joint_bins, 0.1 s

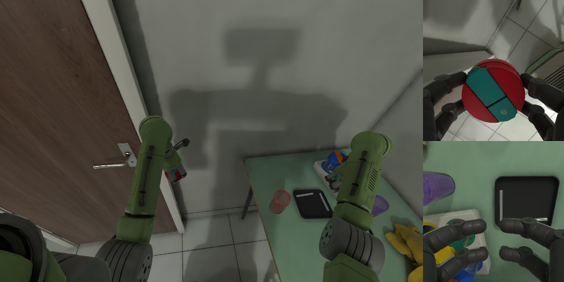R joints 25 11 55 43 39 -129 -81, 545 -446 156, 3 -16 -99, -18 97 -16, 13, tips 18 -15 130, 18 14 130, -18 14 131, -18 -14 130. L joints 2 -34 96 56 53 -138 97, 482 211 222, 17 1 -99, -68 -72 -12, 62, tips 19 38 146, 18 -40 146, -18 -37 146, -18 37 146. Torso joints 741. Base. Camera 113 11 808, 68 10 -73, 14 -99 0

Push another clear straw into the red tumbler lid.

128 128 120 130 122 138 123 26 128 128 128 128 128 128 128 128 128 128 128 128 128 128 128 128 128 128 128 95 128 128 128 128 128 128 128 128 128 128 128 128 128 128 128 128
